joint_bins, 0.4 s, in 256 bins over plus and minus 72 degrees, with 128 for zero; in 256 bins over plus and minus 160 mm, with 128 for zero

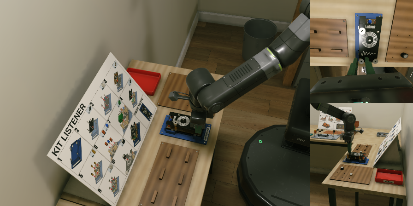R joints 47 37 80 0 63 -149, 366 -423 65, -1 0 -100, -98 -21 1, 21. Torso joints 369. Camera 978 -239 995, -55 -31 -78, -41 91 -8

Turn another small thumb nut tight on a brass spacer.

128 128 128 129 129 103 0 128
